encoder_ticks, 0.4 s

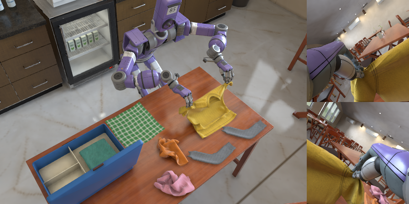R joints 114 58 -71 117 28 -58 64, 652 -185 192, 56 6 -82, 82 9 57, 0, tips 16 40 125, 22 52 126, 5 49 126, -12 47 122. L joints 123 54 -81 117 26 -60 72, 652 147 194, 57 -7 -82, -81 10 -57, 0, tips 17 -37 126, 22 -51 126, 9 -51 126, -12 -47 122. Torso joints 262. Base. Camera 1343 -1045 1486, -49 41 -77, 61 79 3
3350,2709,1244,3374,2371,1386,2772,0,16,40,125,22,52,126,5,49,126,-12,47,122,3448,2659,1124,3377,2342,1360,2862,0,17,-37,126,22,-51,126,9,-51,126,-12,-47,122,262,0,0,2048

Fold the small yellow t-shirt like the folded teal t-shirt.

3300,2777,1229,3470,2374,1393,2787,0,19,74,107,19,32,116,5,37,119,-12,48,122,3397,2717,1114,3478,2336,1345,2875,0,19,-75,107,19,-30,116,5,-40,120,-12,-48,122,262,0,0,2048
